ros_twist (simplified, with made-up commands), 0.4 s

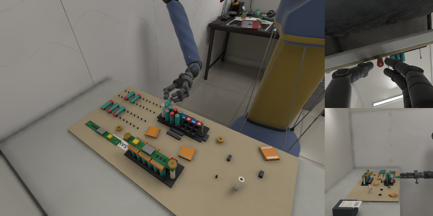R 582 -588 27, 100 -5 -1, 5 95 30, 27, tips 0 -26 177, 15 24 178, -15 24 178. Base. Camera 1147 -312 529, -64 -37 -67, -46 88 -5

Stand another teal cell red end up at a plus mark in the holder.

twist: {linear: {x: 0.005, y: 0.000, z: 0.000}, angular: {x: 0.01, y: -0.02, z: 0.00}}
gripper: {position: 0.025}
thumb: {thumb_x: 0.000, thumb_y: 0.007, thumb_z: 0.002}
index: {index_x: 0.000, index_y: -0.006, index_z: -0.001}
middle: {middle_x: 0.000, middle_y: -0.007, middle_z: 0.000}
cmd_vel: {linear: {x: 0.000, y: 0.000}, angular: {z: 0.000}}
